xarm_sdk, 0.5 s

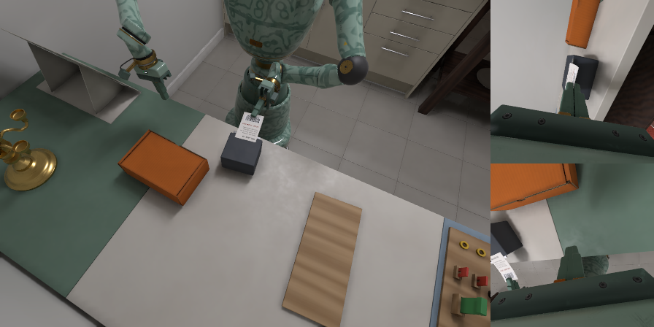R 584 -145 144, 7 24 -97, -1 -97 -25, 0. L 464 152 83, 99 -1 -15, -15 0 -99, 0. Base. Camera 1008 391 803, -42 -21 -88, -47 88 1
right.set_servo_cartesian([583.5, -145.2, 143.9, -165.8, -3.8, -1.6])
right.set_gripper_position(0)
left.set_servo_cartesian([464.4, 152.3, 83.0, -98.8, -0.1, -90.5])
left.set_gripper_position(0)
base.move(0.0, 0.0, 0.0)

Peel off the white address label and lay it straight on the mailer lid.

right.set_servo_cartesian([582.8, -145.1, 144.4, -165.8, -3.8, -1.6])
left.set_servo_cartesian([439.3, 134.5, 150.7, -98.7, -0.1, -90.5])
base.move(0.1, 0.0, 0.0)
